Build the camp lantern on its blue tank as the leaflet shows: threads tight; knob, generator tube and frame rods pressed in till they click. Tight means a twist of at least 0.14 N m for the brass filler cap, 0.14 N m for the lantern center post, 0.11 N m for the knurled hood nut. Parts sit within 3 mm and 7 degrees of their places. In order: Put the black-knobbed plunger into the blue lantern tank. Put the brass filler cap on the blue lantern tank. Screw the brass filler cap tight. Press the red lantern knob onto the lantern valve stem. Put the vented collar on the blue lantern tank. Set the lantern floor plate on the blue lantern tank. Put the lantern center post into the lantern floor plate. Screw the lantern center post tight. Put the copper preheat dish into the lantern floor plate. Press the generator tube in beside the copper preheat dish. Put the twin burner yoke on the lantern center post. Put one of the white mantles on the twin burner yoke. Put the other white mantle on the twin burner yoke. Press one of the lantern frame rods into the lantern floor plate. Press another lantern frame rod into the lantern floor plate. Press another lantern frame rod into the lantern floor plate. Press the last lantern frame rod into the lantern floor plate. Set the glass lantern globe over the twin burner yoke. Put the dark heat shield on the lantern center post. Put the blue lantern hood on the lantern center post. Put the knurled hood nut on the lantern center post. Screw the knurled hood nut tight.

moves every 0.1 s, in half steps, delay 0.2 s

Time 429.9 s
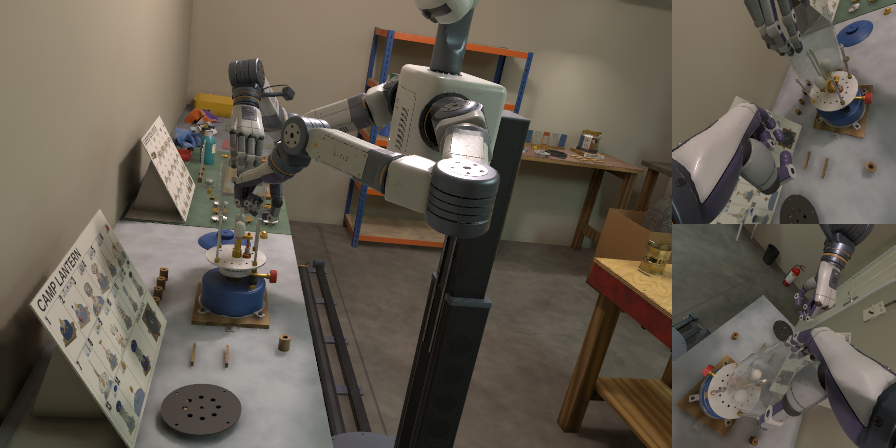C520 R461591577496600499529500404096t514484622i521606624m504605625r488601622l473598606e478587663 L475604525500600499580500440006t518468606i518438608m507457574r490460566l478461560e553558453

R500540500
R502552501
R502552501t499523505i500490503
R500554500 L500500500
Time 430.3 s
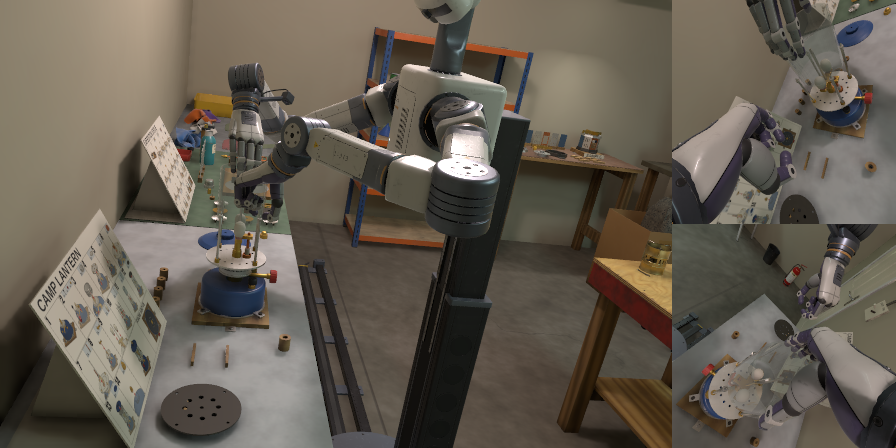C520 R461597577496600499529500404096t514484622i521606624m504605625r488601622l473598606e480590664 L475604525500600499580500440006t518468606i518438608m507457574r490460566l478461560e553558453

R500556500
R500554500
R500550500
R500542500
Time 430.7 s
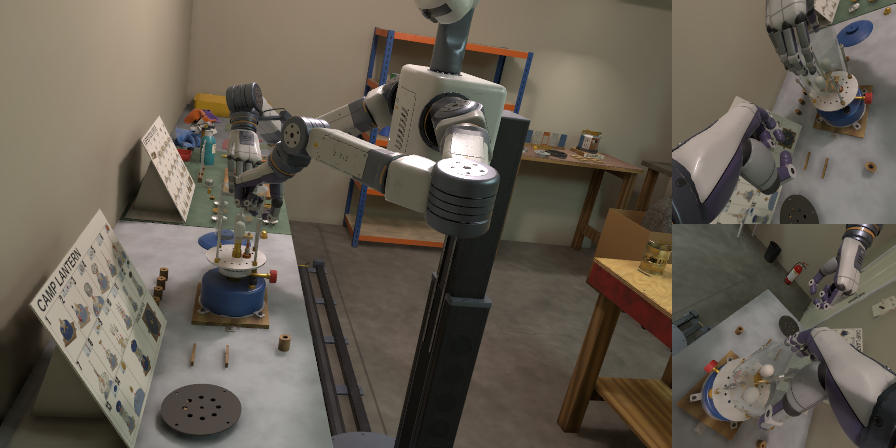C520 R461609577496600499529500404096t514484622i521606624m504605625r488601622l473598606e484595666 L475604525500600499580500440006t518468606i518438608m507457574r490460566l478461560e553558453

R502530501
R502516501
hold
hold
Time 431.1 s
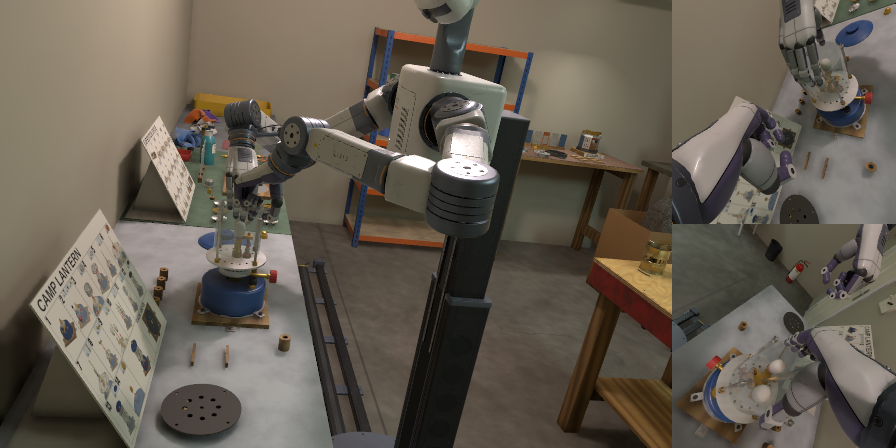C520 R461617577496600499529500404096t514484622i521606624m504605625r488601622l473598605e486598667 L475604525500600499580500440006t518468606i518438608m507457574r490460566l478461560e553558453

hold
R500500500
hold
R502504501
R502508501
R500508500
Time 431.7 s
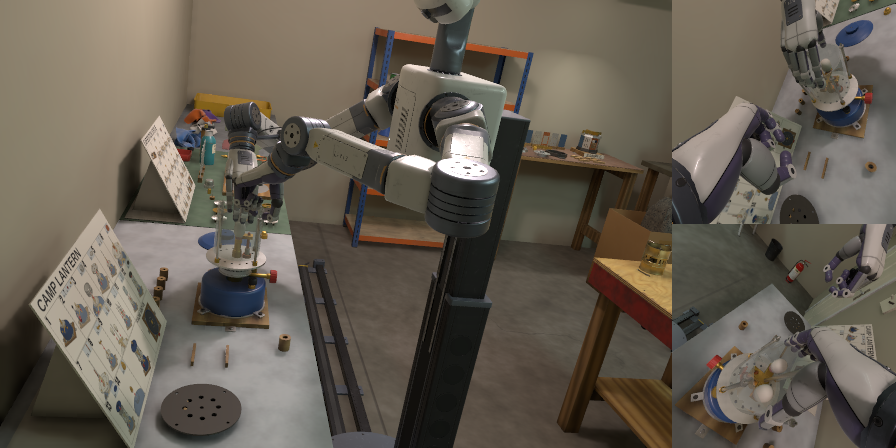C520 R461617577496600499529500404096t514484622i521606624m504605625r488601622l473598605e487598667 L475604525500600499580500440006t518468606i518438608m507457574r490460566l478461560e553558453

hold
hold
Rt500522505i499490503m499489502r501495501
hold
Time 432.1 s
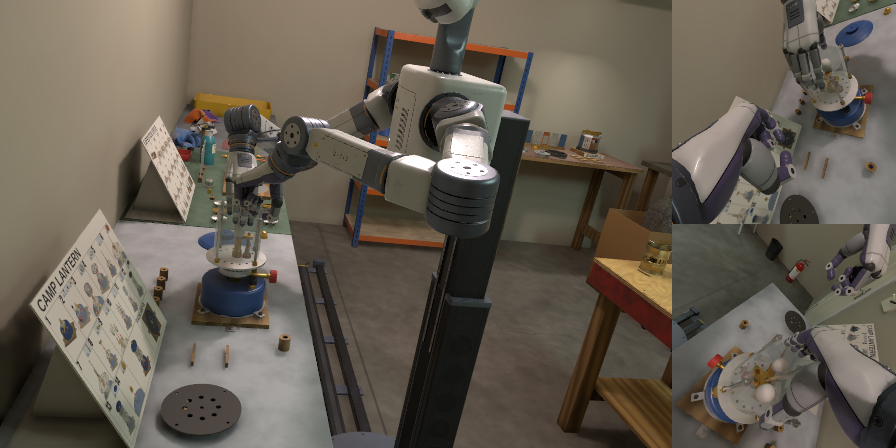C520 R461619577496600499529500404096t514484622i521606624m504605625r488601622l473598605e487599667 L475604525500600499580500440006t518468606i518438608m507457574r490460566l478461560e553558453

R503498499
R503500499
R503504499
R502508501
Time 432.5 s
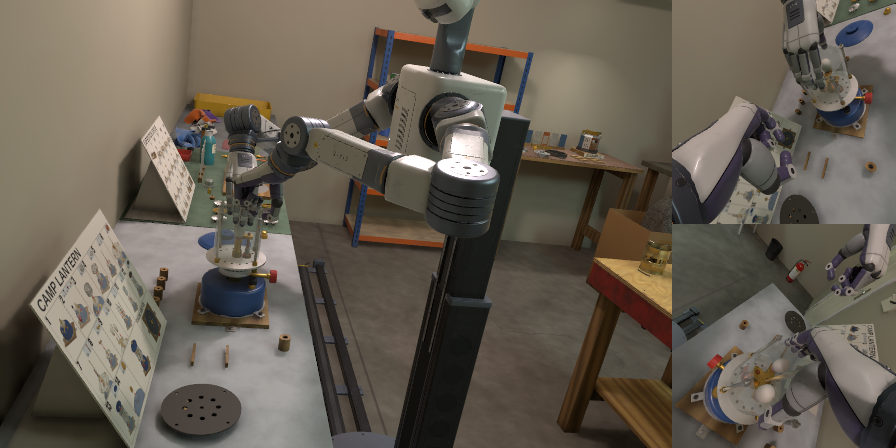C520 R461619577496600499529500404096t515484622i521606624m503604626r488601622l473598605e487599667 L475604525500600499580500440006t518468606i518438608m507457574r490460566l478461560e553558453

R500506500
hold
Rt497522505i499489503m501489501
hold
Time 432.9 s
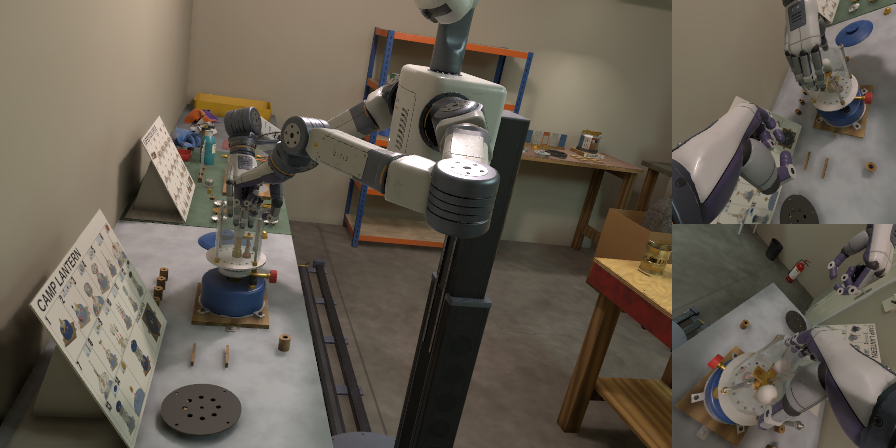C520 R462620577496600499529500404096t515484622i521606624m503604626r488601622l473598605e487599667 L475604525500600499580500440006t518468606i518438608m507457574r490460566l478461560e553558453

hold
R498500499
hold
R498500499
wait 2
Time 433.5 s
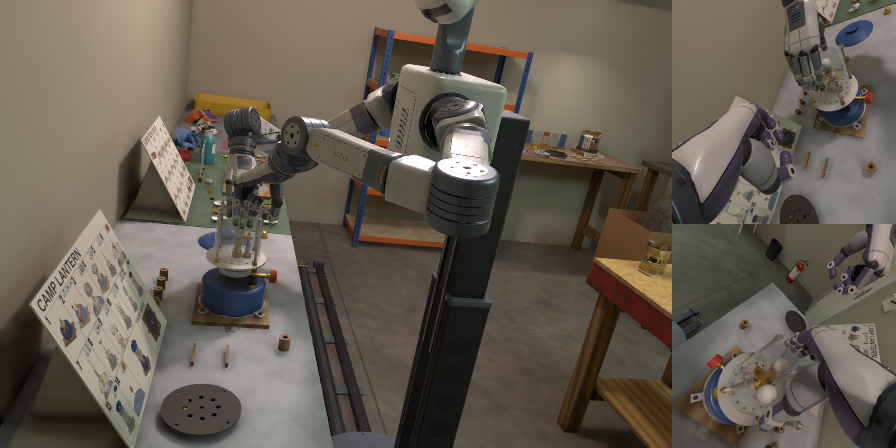C520 R461620577496600499529500404096t514483621i521605624m504604626r488600622l473598605e487599667 L475604525500600499580500440006t518468606i518438608m507457574r490460566l478461560e553558453

hold
R500502500t499511503i500496501m500495500r501498500l500501500
Rt501500500i500499500m500500501r500501500l500501500
R500502500502500501500t500498499i500502499m500502499r500502500l500502499
Rt500496498i500504498m500504498r500504500l500503498
Rt500493495i500509495m500508495r500512495l499510494
Rt500495496m500509495l500511493
Rt499499498r500509495l500509494
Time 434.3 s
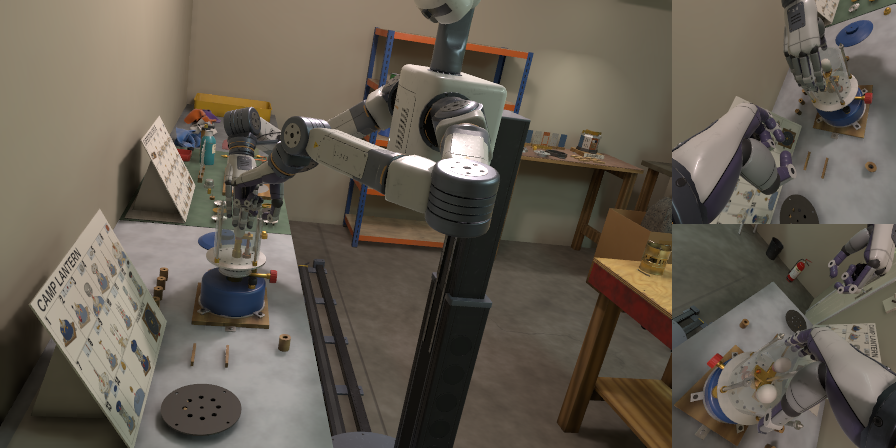C520 R461620577495600499529501404096t514479619i521608623m504607625r488604622l473600605e487599667 L475604525500600499580500440006t518468606i518438608m507457574r490460566l478461560e553558453

Rt500503501r500504498l500504497
Rt500502501l499504497
Rt501501500l499504497
Rt501501499r500501500
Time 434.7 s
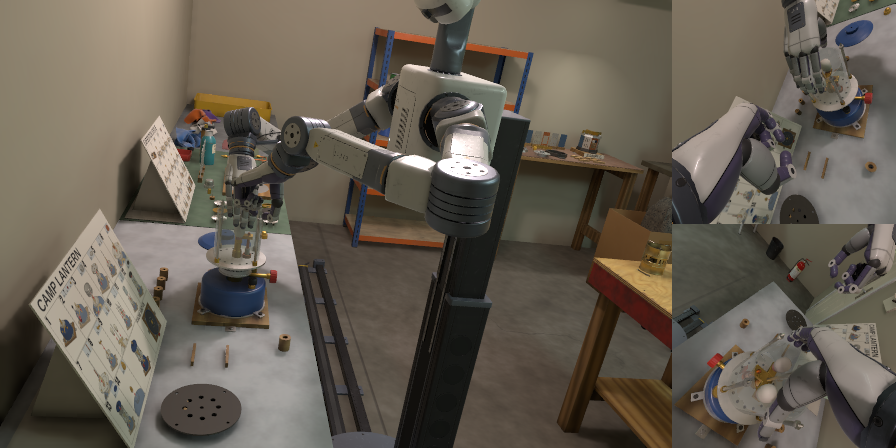C520 R461620577495600499529501404096t514478618i521615619m504615620r488615617l473608600e487599667 L475604525500600499580500440006t518468606i518438608m507457574r490460566l478461560e553558453

Rt501501500l499503498
hold
hold
Lt500501501i499499502
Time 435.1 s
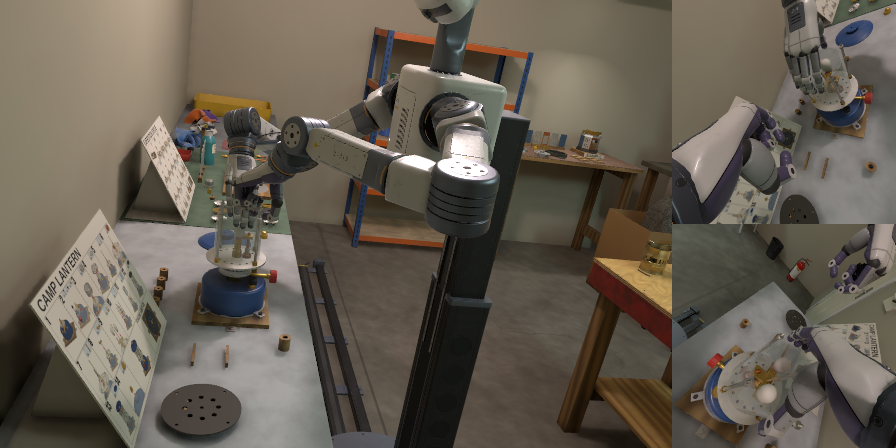C520 R461620577495600499529501404096t515479618i521615619m504615620r488616617l472612597e487599667 L475604525500600499580500440006t518468606i518438608m507457574r490460566l478461560e553558453

Lt501507509i498490511
Lt501522517i497474517
Lt501535516i497465513
Lt499532509i500471505
Lt498523501
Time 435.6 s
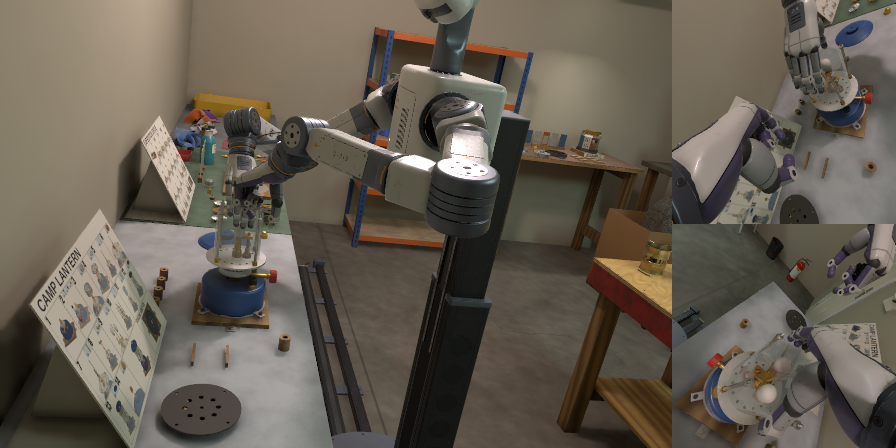C520 R461620577495600499529501404096t515479618i521615619m504615620r488616617l472613596e487599667 L475604525500600499580500440029t519482619i515419623m507457574r490460566l478461560e553558453

Lt497511499i501493499
hold
Lt499502499i500498499
hold
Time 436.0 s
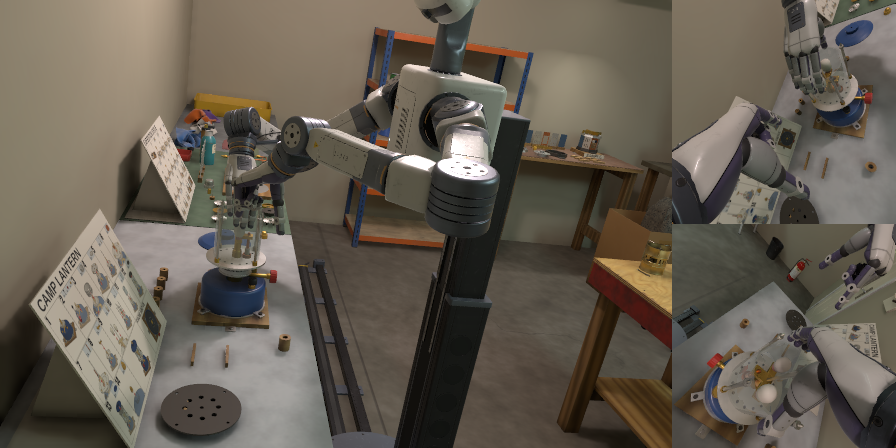C520 R461620577495600499529501404096t515479618i521615619m504615620r488616617l472613596e487599667 L475604525500600499580500440070t516511623i515396624m507457574r490460566l478461560e553558453

R500484500
R500460500
R500442500
R500442500
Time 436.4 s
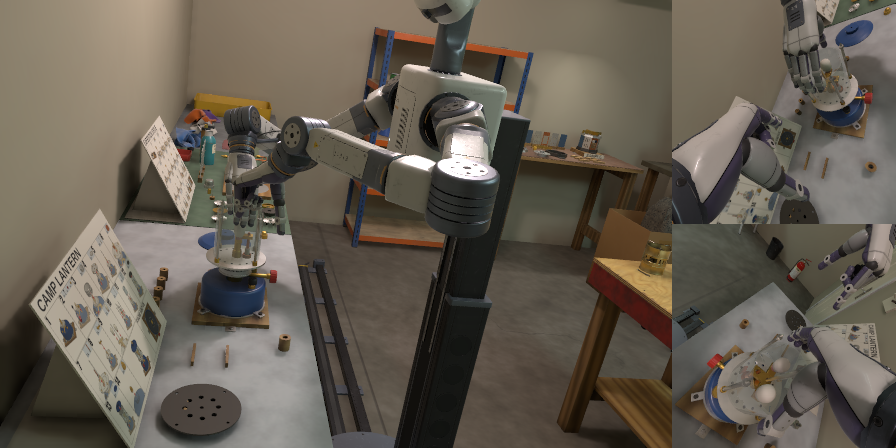C520 R461617577495600499529501404096t515479618i521615619m504615620r488616617l472613596e486598667 L475604525500600499580500440070t516512623i515399625m507457574r490460566l478461560e553558453

R500456500
R500478500
hold
hold
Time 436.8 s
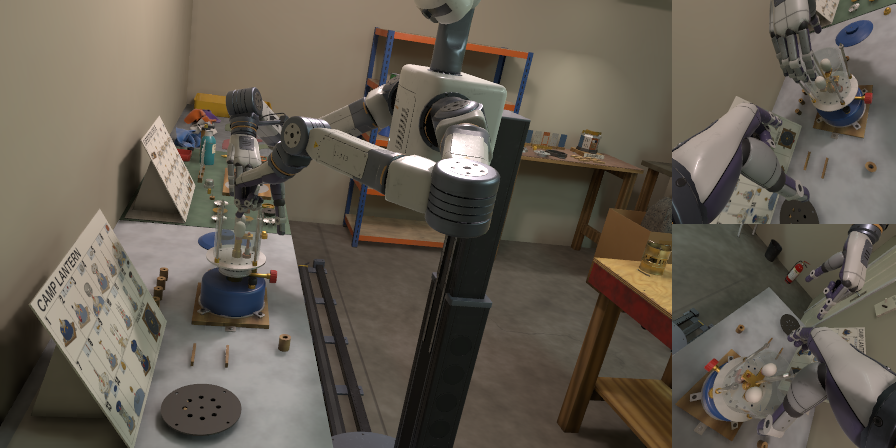C520 R461608577495600499529501404096t515479618i521615619m504615620r488616617l472613596e483594666 L475604525500600499580500440070t516512623i515399625m507457574r490460566l478461560e553558453

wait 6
Rt500501501i499498501m500491501r500497500
Rt500503503i497495503m500463497r499478502l500490506
Rt500508504i495493504m501440478r501438487l503460510
Rt500508504i496493504m502442457r502431463l506432489
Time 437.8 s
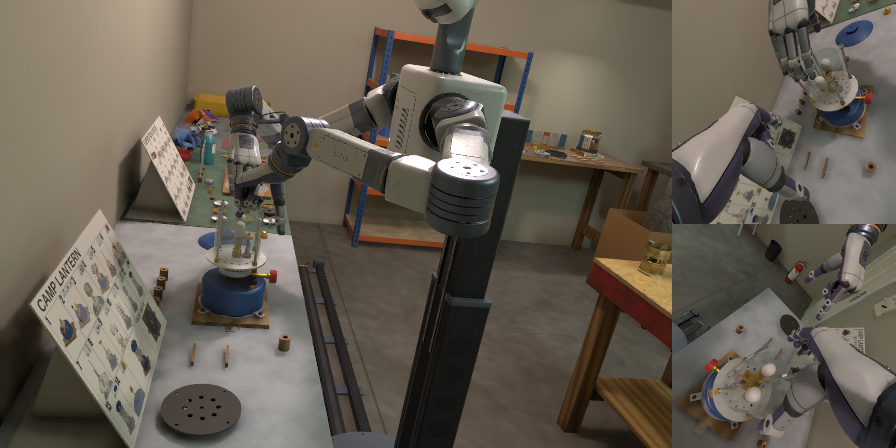C520 R461608577495600499529501404096t515480619i520613620m504602621r487609618l472611598e483594666 L475604525500600499580500440070t516512623i515399625m507457574r490460566l478461560e553558453

Rm502466459r503452448l506440462
Ri499497501r501483466l502468455
Rm501498491l502493475
Rr500500498
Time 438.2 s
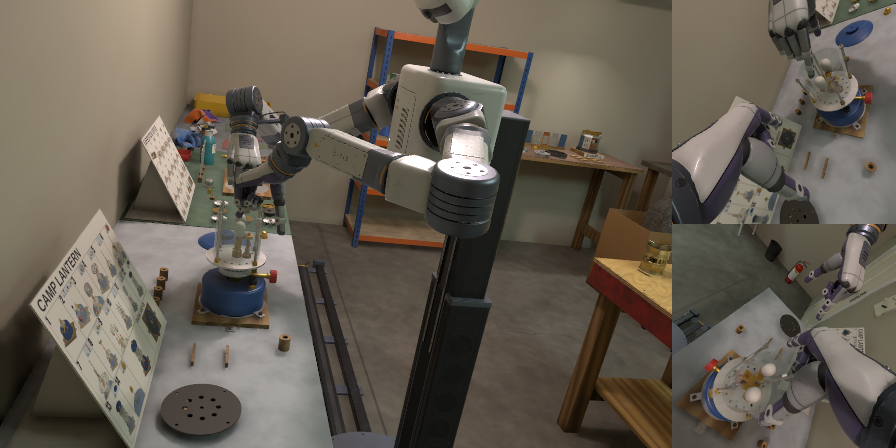C520 R461608577495600499529501404072t515488623i516605624m506544577r490540571l478539570e483594666 L475604525500600499580500440070t516512623i515399625m507457574r490460566l478461560e553558453

Rr501500498l501500498
hold
Rr500500498
Rr500500498l500500498
Rr500500498
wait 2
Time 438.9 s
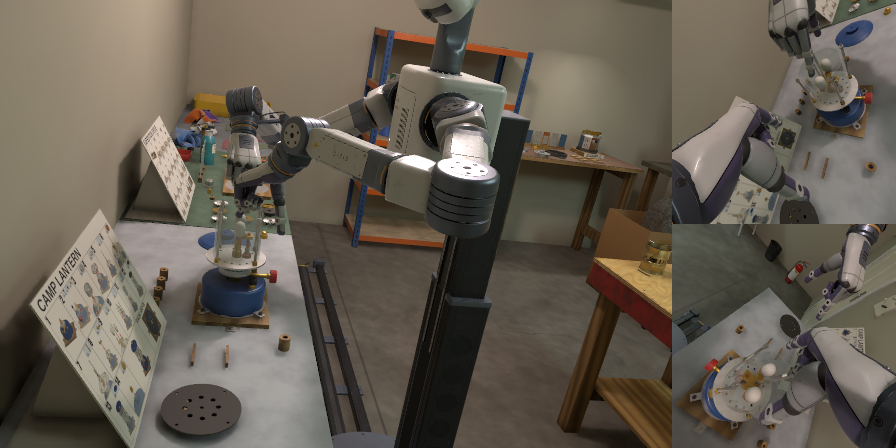C520 R461608577495600499529501404071t515488623i516603625m507544574r490540567l479539560e483594666 L475604525500600499580500440070t516512623i515398625m507457574r490460566l478461560e553558453

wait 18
R500476500
R500452500
R501444498
R501454498
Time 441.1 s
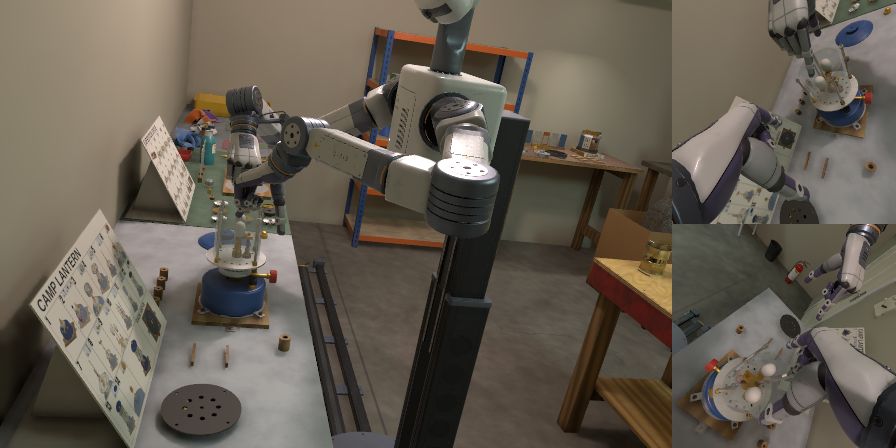C520 R461604577495600499529501404071t515488623i515604624m507544574r490540567l479539560e481592665 L475604525500600499580500440070t516512623i515398625m507457574r490460566l478461560e553558453

R500472500
hold
R499500502
hold
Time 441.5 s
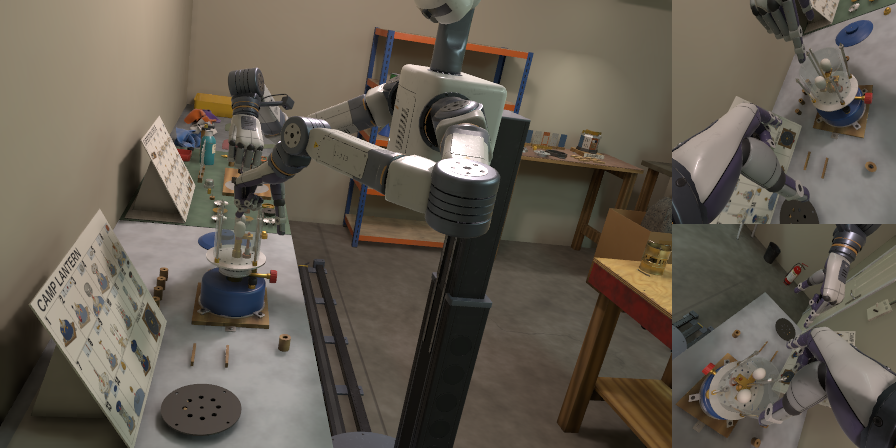C520 R461596576495600499529501404071t515488623i515604624m507544574r490540567l479539560e479589664 L475604525500600499580500440070t516512623i515398625m507457574r490460566l478461560e553558453

hold
hold
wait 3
B500502500
B500511500
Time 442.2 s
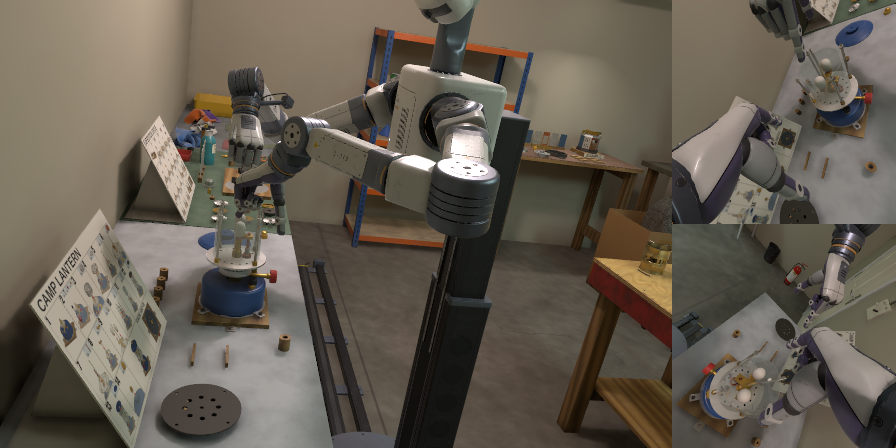C520 R461596577495600499529501404072t515488623i515604624m507544574r490540567l479539560e479589664 L475604525500600499580500440070t516512623i515398625m507457574r490460566l478461560e553558453

B500526500
L500502494502500501500 B500541500
B500552500
B500559500
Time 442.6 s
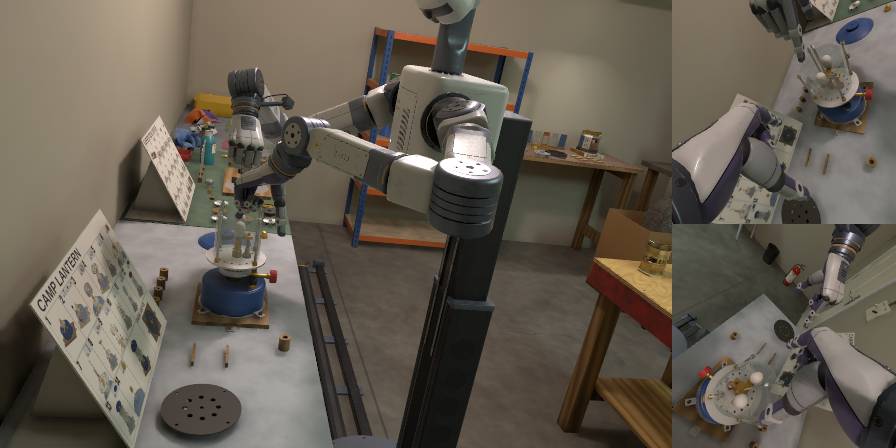C520 R462597569496600499529500404072t515488623i515604624m507544574r490540567l479539560e481589655 L476603518500600499580499440070t516512623i515398625m507457574r490460566l478461560e555558444

L502500494 B500562500
B500560500
B500552500
B500542500
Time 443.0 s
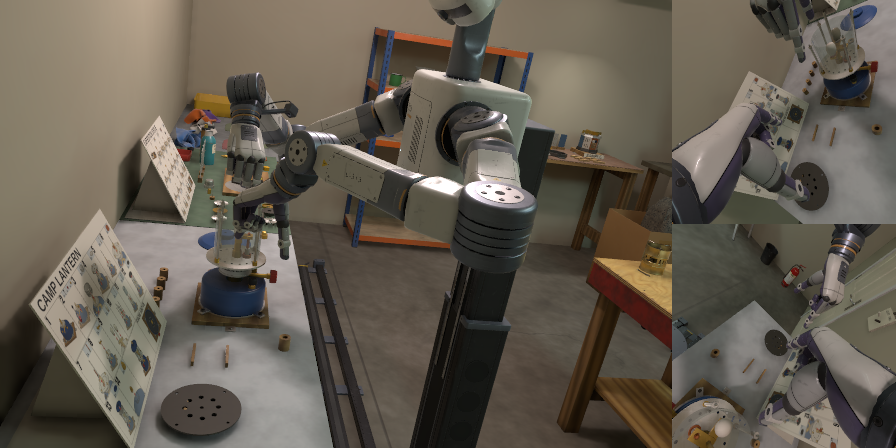C520 R466596542495600500529501404072t515488623i515604624m507544574r490540567l479539560e484589630 L480604490500600500580500440070t516512623i515398625m507457574r490460566l478461560e559558419

B500528500
B500513500
hold
hold
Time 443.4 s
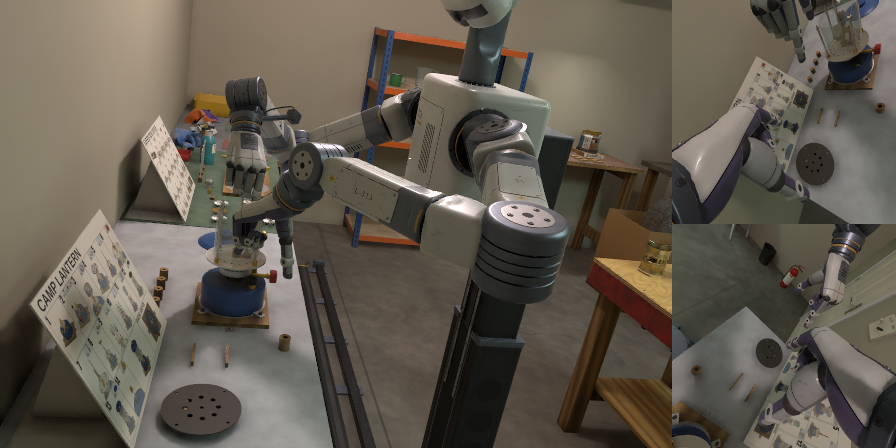C520 R468596528495600500529501404072t515488623i515604624m507544574r490540567l479539560e486589617 L482604477500600501580500440070t516512623i515398625m507457574r490460566l478461560e561558406

hold
hold
hold
hold
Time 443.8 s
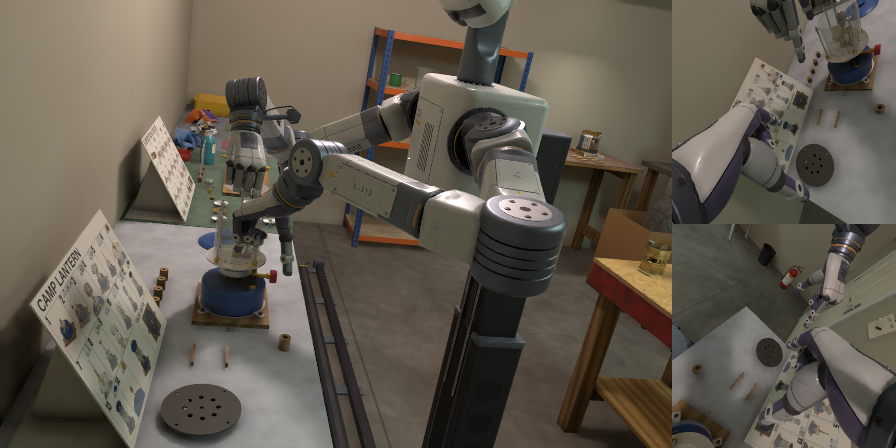C520 R468596531495600499529501404072t515488623i515604624m507544574r490540567l479539560e486589617 L482603479500600500580500440070t516512623i515397625m507457574r490460566l478461560e560558407

hold
hold
hold
hold
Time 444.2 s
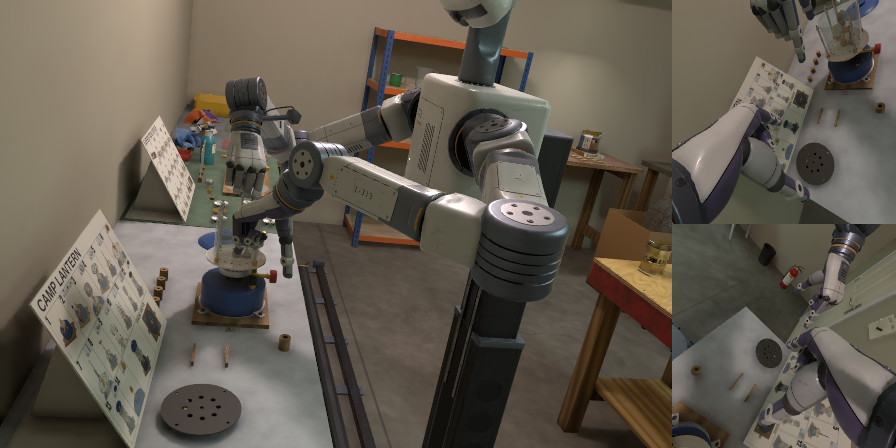C520 R468596530495600499529501404072t515488623i515604624m507544574r490540567l479539560e486589617 L482604478500600500580500440070t516512623i515397625m507457574r490460566l478461560e560558407

hold
hold
hold
hold
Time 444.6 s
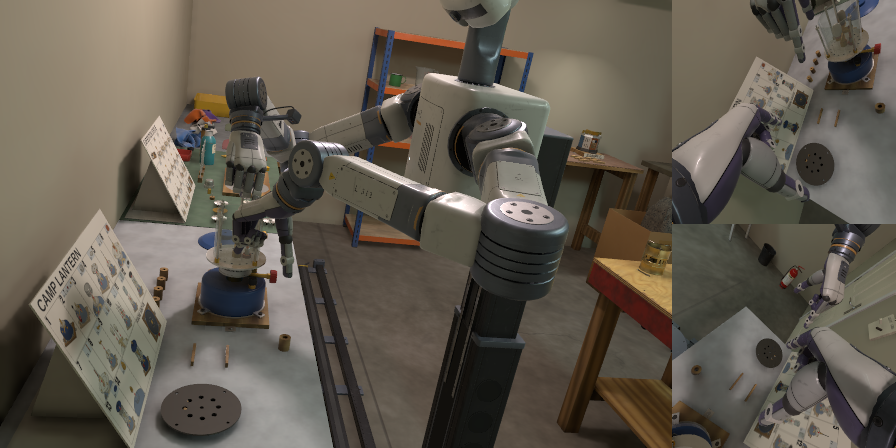C520 R468596530495600499529501404072t515488623i515604624m507544574r490540567l479539560e486589617 L482604478500600500580500440071t516512623i515397625m507457574r490460566l478461560e560558407

hold
Le502512501
Le501526504
Le503536505
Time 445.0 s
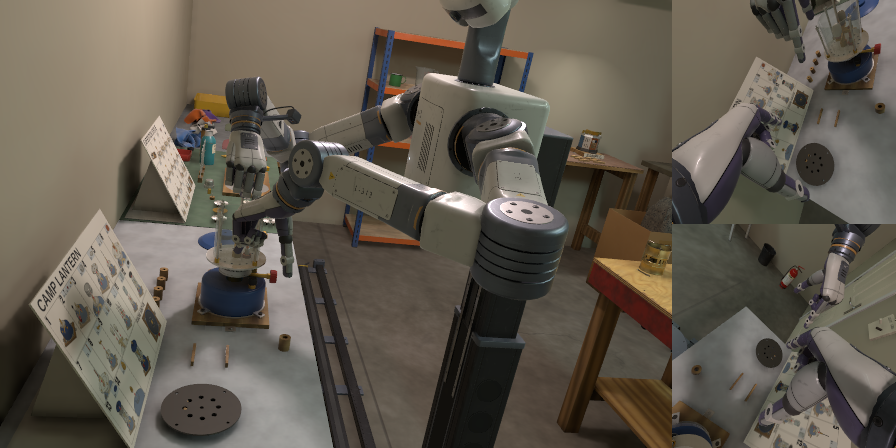C520 R468596530495600499529501404072t515488623i515604624m507544574r490540567l479539560e486589617 L482603478500600500580500440071t516512623i515397625m507457574r490460566l478461560e560558407

Le502540507
Le501544509
Le500548513
Le499552516
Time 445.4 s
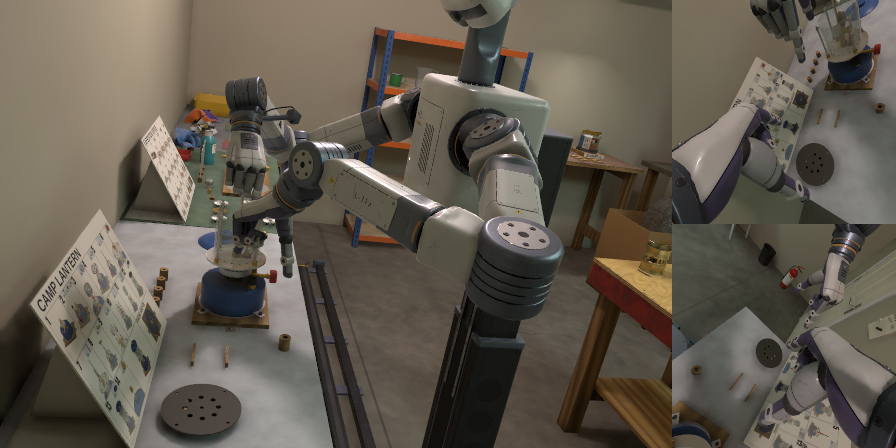C520 R468596530495600499529501404072t515488623i515604624m507544574r490540567l479539560e486589617 L482604478500600500580500440071t516512623i515397625m507457574r490460566l478461560e561566408

Le497558520
Le496562524
Le494568530
Le492572535
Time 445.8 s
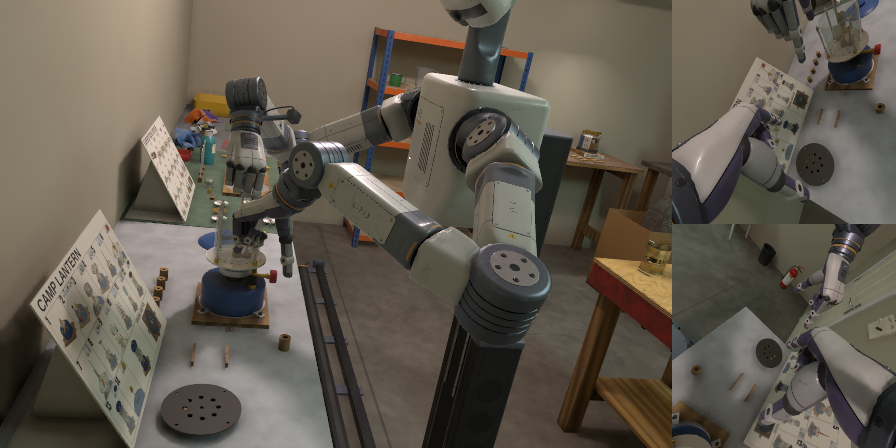C520 R468597530495600499529501404072t515488623i515604624m507544574r490540567l479539560e486589617 L482604478500600500580500440071t516512623i515397624m507457574r490460566l478461560e561578412

Le490576543
Le485576550
Le483574556
Le487554544
